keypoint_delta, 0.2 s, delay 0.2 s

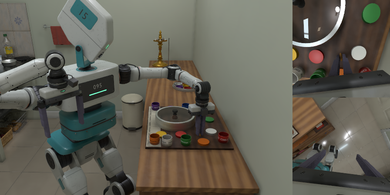R -311 466 850, 0 100 0, -70 0 -71, 128. L 279 704 1203, 0 100 0, 97 0 22, 12. Base. Camera 1491, 0 38 92, 100 1 0

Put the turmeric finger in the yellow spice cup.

L502475513496500496504500503
